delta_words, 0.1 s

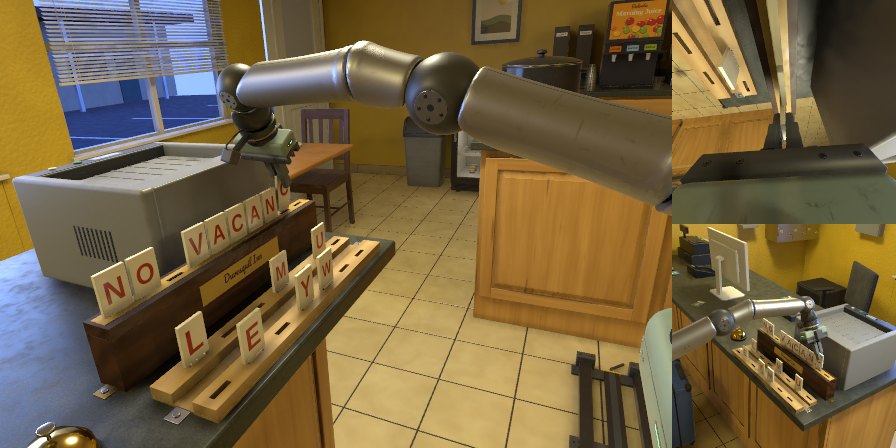R -125 238 903, 18 87 47, -89 -5 45, 5. Base. Camera 405, -2 35 94, 100 7 0

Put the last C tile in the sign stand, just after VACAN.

R down 6 tipaway 0 close 5 B500500500
